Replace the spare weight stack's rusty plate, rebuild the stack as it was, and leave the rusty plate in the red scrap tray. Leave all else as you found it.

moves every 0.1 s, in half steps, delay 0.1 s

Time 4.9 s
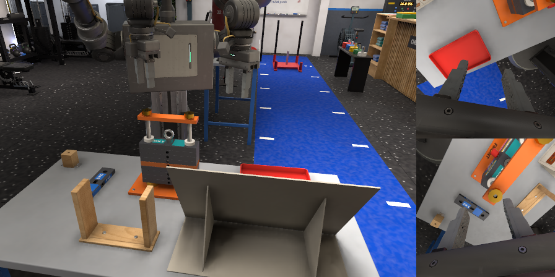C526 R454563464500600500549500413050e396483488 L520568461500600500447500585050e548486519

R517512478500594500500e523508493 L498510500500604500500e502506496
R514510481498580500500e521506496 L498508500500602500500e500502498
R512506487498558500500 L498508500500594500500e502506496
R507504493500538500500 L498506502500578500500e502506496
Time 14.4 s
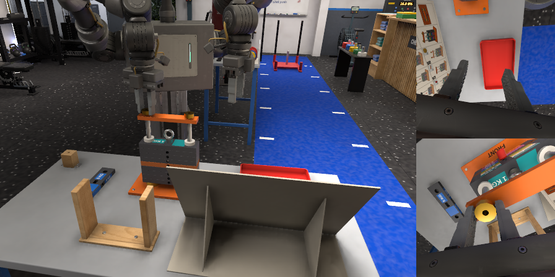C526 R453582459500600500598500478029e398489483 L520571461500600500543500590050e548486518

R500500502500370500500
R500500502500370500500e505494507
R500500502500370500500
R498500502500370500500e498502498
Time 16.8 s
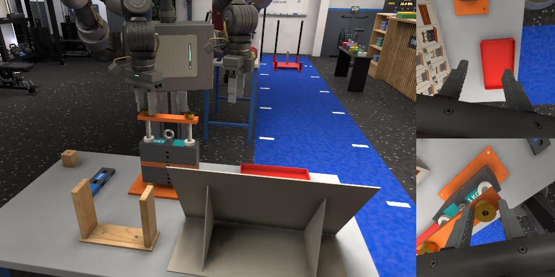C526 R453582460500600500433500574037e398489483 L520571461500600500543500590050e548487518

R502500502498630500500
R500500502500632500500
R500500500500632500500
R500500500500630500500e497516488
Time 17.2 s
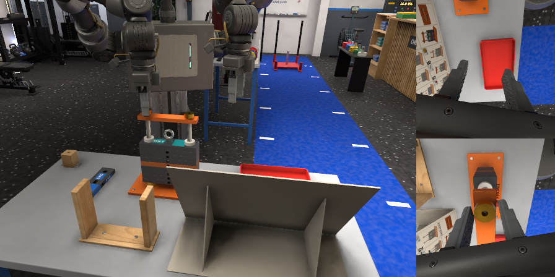C526 R453582460500600500517500599037e396493479 L520571461500600500543500590050e548487518

R500500500500630500500
R500500500500630500500
R500500500500630500500
R500500500500632500500e500502500
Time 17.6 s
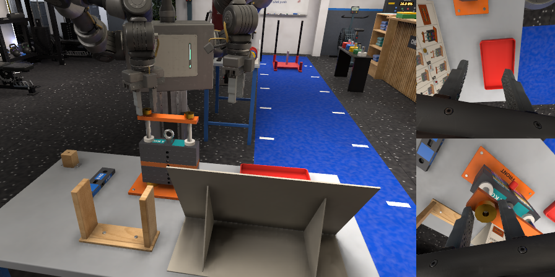C526 R453582460500600500588500548037e395497477 L520571461500600500543500590050e548487518

R500500500500630500500
R500498502500628500500e500502500
R500500502500628500500e502496502
R500500500500630500500
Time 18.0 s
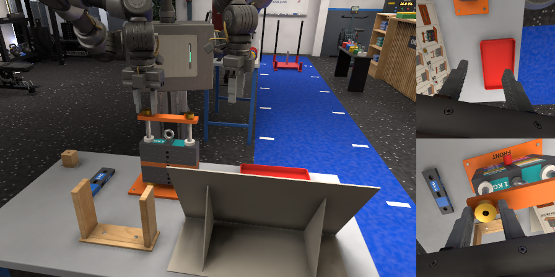C526 R453582460500600500592500461037e395497477 L520571461500600500543500590050e548487518

R500500500500630500500e502500500
R500500500500630500500e500498502
R500500500500628500500
R500500502500628500500e500496502
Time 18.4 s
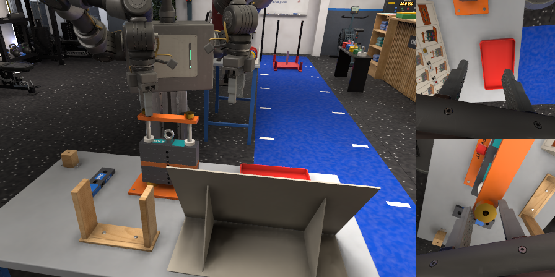C526 R453582460500600500526500404037e395497477 L520571461500600500543500590050e548487518

R500500502500630498500e500496502
R500498500500614500483
R500500500502530500500
R500500500502438500500
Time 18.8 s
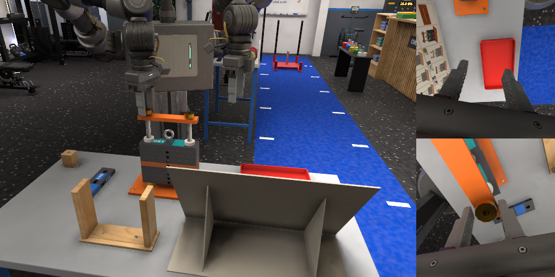C526 R453582460500600500449500414036e395497477 L520571461500600500543500590050e548487518

R500500500500384500500e503480512
R500500502500372500500
R500500502500370500500
R500500502500368500500e506480517
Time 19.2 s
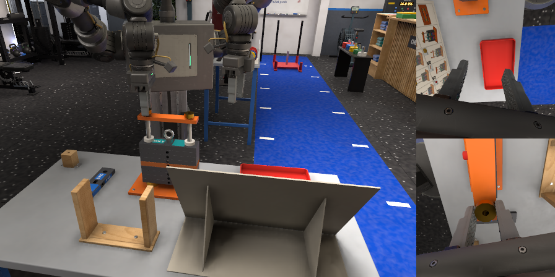C526 R453582460500600500523500403029e396494479 L520571461500600500543500590050e548486518

R500500502500370500500
R500500502500370500500
R500500502500370500500e510478517
R500500502500370500500
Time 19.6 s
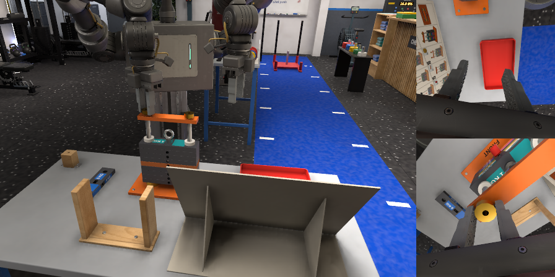C526 R453582460500600500591500458029e398490482 L520571461500600500543500590050e548487518

R500500502500370500500
R500500502500370500500e512480517
R500500502500370500500e507488509
R500500502500370500500
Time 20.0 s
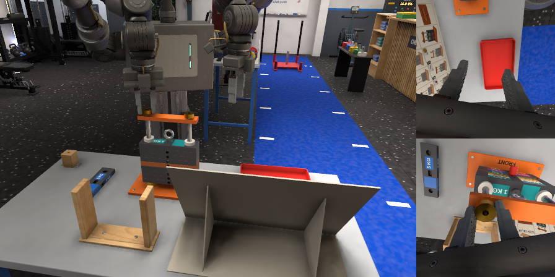C526 R453582460500600500589500545029e400486485 L520571461500600500543500590050e548487518

R498500502500370500500e498504498
R498500502500370500500
R498500502500370500500e500502498
R498500502500370500500e500502498
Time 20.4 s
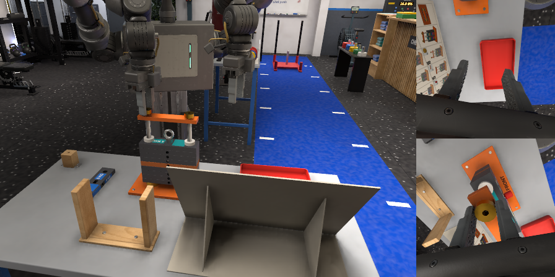C526 R453582460500600500521500598029e400486486 L520571461500600500543500590050e548487518

R498500502500370500500e498504496
R498500502500370500500e500502498
R498500500500370500500
R498500500500370500500
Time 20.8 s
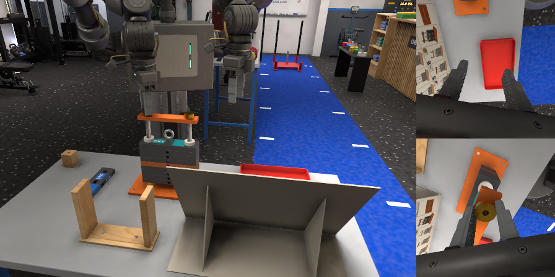C526 R453582460500600500436500577029e400486486 L520571461500600500543500590050e548487518

R498500500500372500500
R498500500500378500500
R500500500498420500500
hold
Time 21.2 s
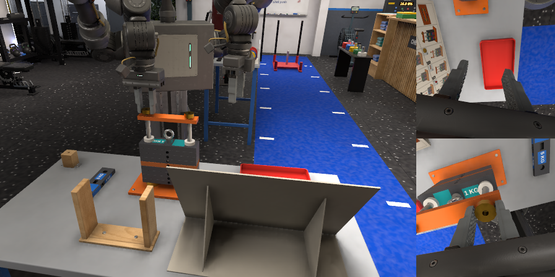C526 R453582460500600500401500512029e401484488 L520571461500600500543500590050e548487518

R500500500500494500500
hold
hold
R500500500500550500510
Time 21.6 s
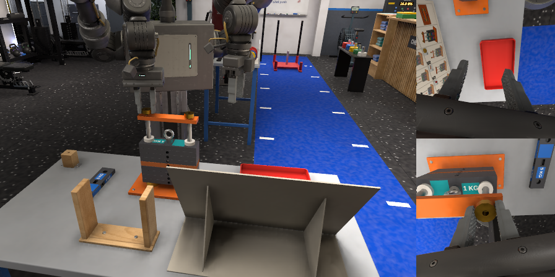C526 R453582460500600500400500496029e402483488 L520571461500600500543500590050e548487518

R500500500500600500508
R498500500500626500500
R498500500500628500500e489516487
R500500502500630500500
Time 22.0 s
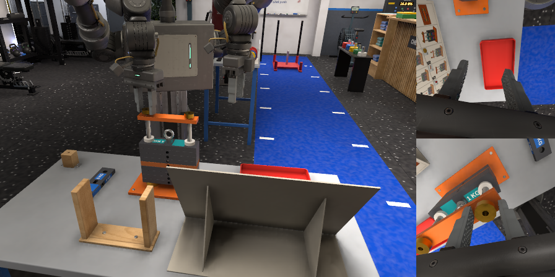C526 R453582460500600500426500567037e399486485 L520571461500600500543500590050e548487518

R500498502500630500500
R500498500500630500500
R500500500500630500500
R500502500500630500500e494516485
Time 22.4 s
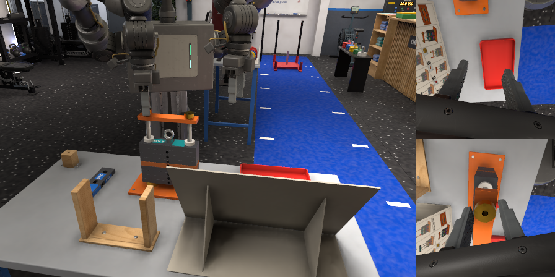C526 R453582460500600500506500600037e397490482 L520571461500600500543500590050e548487518

R500502500500630500500
R500500500500630500500
R502500502500630500500
R500498500500630500500e495518489
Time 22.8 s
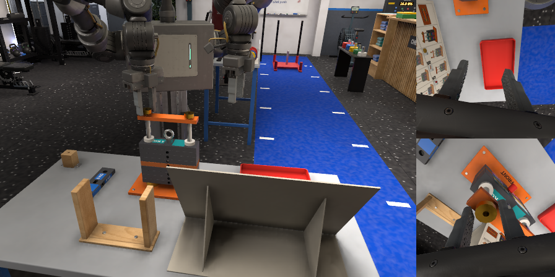C526 R453582460500600500582500557037e396494479 L520571461500600500543500590050e548487518

R500500500500630500500
R500500500500630500500
R500500502500630500500e500502498
R500500500500630500500
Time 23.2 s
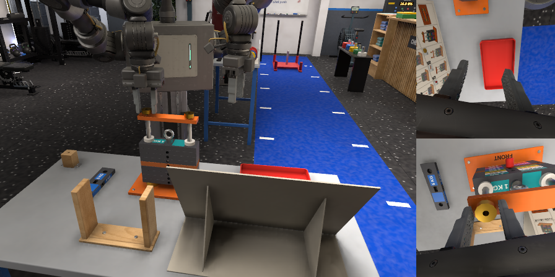C526 R453582460500600500596500471037e395497477 L520571461500600500543500590050e548487518

R500498502500628500500e502498500
R500500502500630500500e502496502
R500500500500632500500
R500500500500632500500e502498502
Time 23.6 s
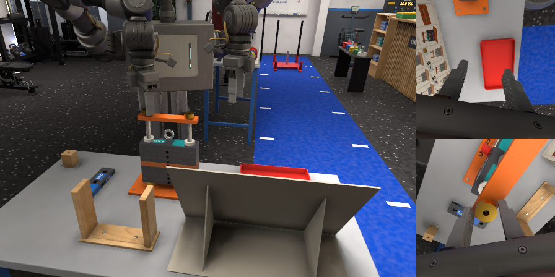C526 R453582460500600500537500407037e395497477 L520571461500600500543500590050e548487518

R500500500502630500500e502498502
R500500500500628500500e500500500
R500500500500614500484e500496502
R500500500500532500500
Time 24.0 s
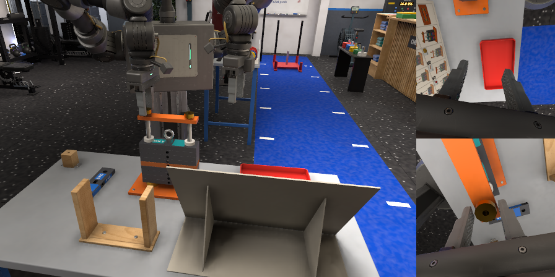C526 R453582460500600500454500411037e395497477 L520571461500600500543500590050e548487518

R500498502500438500500e504478515
R500500502500382500500
R500500502500370500500
R500500502500370500500e508480515
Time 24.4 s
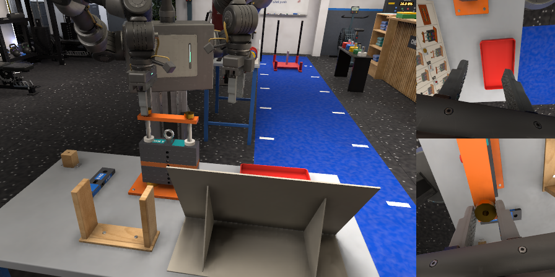C526 R453582460500600500512500401029e396493480 L520571461500600500543500590050e548487518

R500500502500370500500
R500500502500368500500
R500500502500368500500e512478517
R500500502500370500500
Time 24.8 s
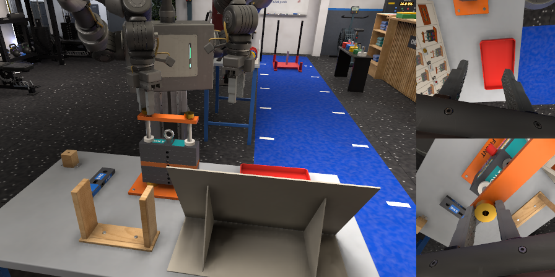C526 R453582460500600500585500447029e398489483 L520571461500600500543500590050e548487518

R500500502500370500500
R500500502500368502500
R500500502500370500500e505494507
R500500502500370500500e500500502
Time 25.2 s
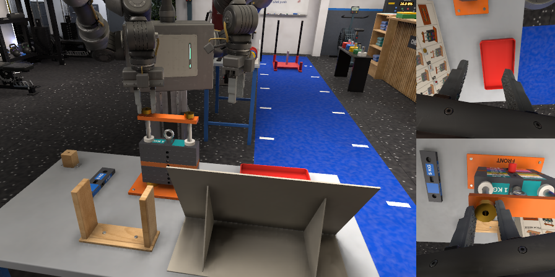C526 R453582460500600500594500534029e400486485 L520571461500600500543500590050e548487518

R500500502500370500500e500502500
R500500502500370500500e500502498
R498500502500370500500e498502498
R498500502500370500500
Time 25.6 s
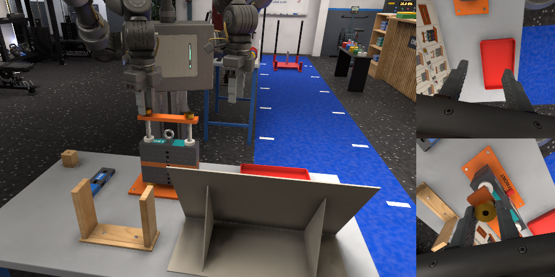C526 R453582460500600500531500595029e400486485 L520571461500600500543500590050e548487518

R498500502500370500500e500502500
R498500502500370500500
R500500502500370500500e498502496
R500500502500370500500
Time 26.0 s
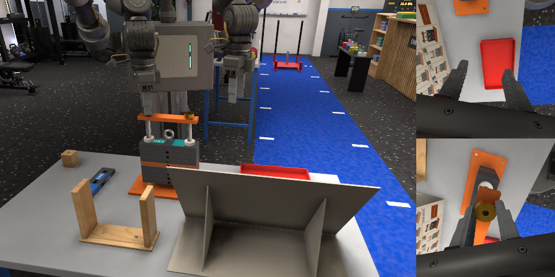C526 R453582460500600500446500584029e400486486 L520571461500600500543500590050e548487518

R500500500500368500500
R500500500500370500500
R500500500500380500500
R500500500500418500500
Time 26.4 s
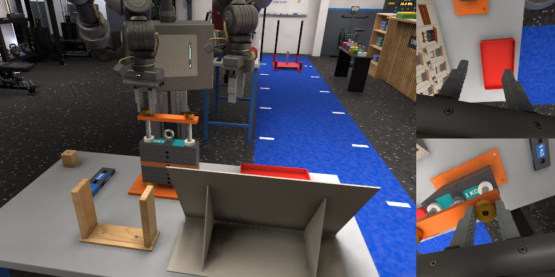C526 R453582460500600500401500511029e402483488 L520571461500600500543500590050e548487518

hold
hold
hold
R500500500500550500510
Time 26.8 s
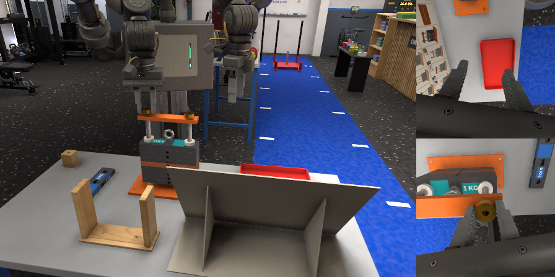C526 R453582460500600500400500496029e402483488 L520571461500600500543500590050e548487518

R500500500500600500508
R500500500500628500500
R498500500500630500500
R500500502500630500500e487516486
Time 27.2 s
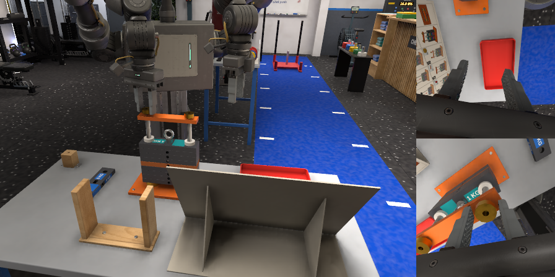C526 R453582460500600500426500567037e399487485 L520571461500600500543500590050e548486518

R500500502498630500500
R500500502500628500500
R500500500500630500500
R500500500500630500500
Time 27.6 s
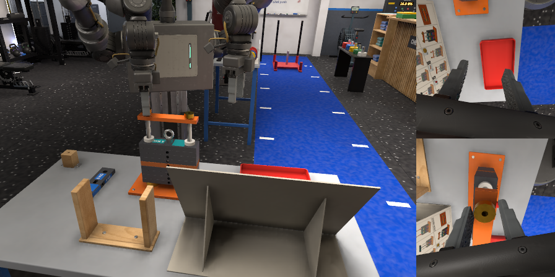C526 R453582460500600500506500600037e397490482 L520571461500600500543500590050e548487518

R500500500500630500500e493516487
R500498500500632500500
R500498500500630500500
R500500500500628500500
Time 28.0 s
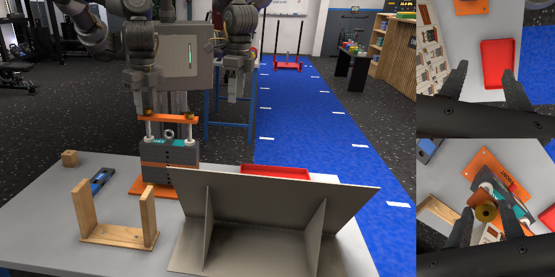C526 R453581460500600500582500557037e396494479 L520571461500600500543500590050e548487518

R500502500500630500500e495518487
R500500500500630500500e500506496
R500500502500630500500e502498502
R500500502500628500500
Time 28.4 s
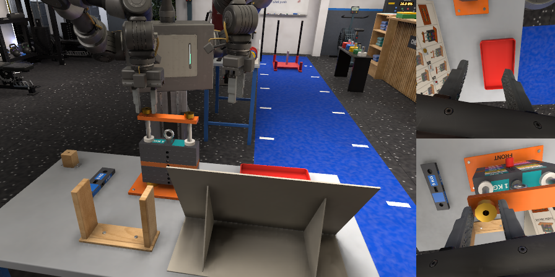C526 R453582460500600500596500472037e395496477 L520571461500600500543500590050e548487518

R500500502500630500500e502498500
R500500500500630500500
R500500500500632500500e502502498
R500500500502632500500e502498502
